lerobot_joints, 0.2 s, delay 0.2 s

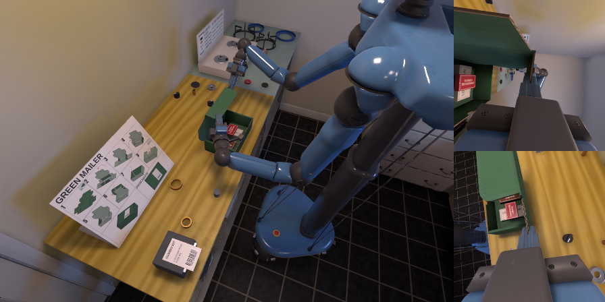R joints 12 31 82 43 -112 -82, 604 -182 202, 5 63 -77, 100 -6 2, 2. L joints 12 2 97 90 -72 3, 552 96 239, 49 -87 5, -11 0 99, 2. Torso joints 828. Base. Camera 224 821 1003, 22 -58 -79, -92 -39 3
{"right_j1.pos": 11.8, "right_j2.pos": 30.9, "right_j3.pos": 82.4, "right_j4.pos": 42.9, "right_j5.pos": -112.3, "right_j6.pos": -81.6, "right_grip.pos": 2, "left_j1.pos": 11.6, "left_j2.pos": 2.2, "left_j3.pos": 96.7, "left_j4.pos": 90.4, "left_j5.pos": -72.3, "left_j6.pos": 3.0, "left_grip.pos": 2, "t1.pos": 828.0, "forward.pos": 0.0, "left.pos": 0.0, "turn_left.pos": 0.0}

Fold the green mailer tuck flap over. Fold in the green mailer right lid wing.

{"right_j1.pos": 11.9, "right_j2.pos": 31.0, "right_j3.pos": 82.0, "right_j4.pos": 43.3, "right_j5.pos": -112.4, "right_j6.pos": -81.5, "right_grip.pos": 0, "left_j1.pos": 10.9, "left_j2.pos": 6.6, "left_j3.pos": 79.2, "left_j4.pos": 106.5, "left_j5.pos": -76.6, "left_j6.pos": -36.7, "left_grip.pos": 0, "t1.pos": 828.1, "forward.pos": 0.0, "left.pos": 0.2, "turn_left.pos": 0.0}
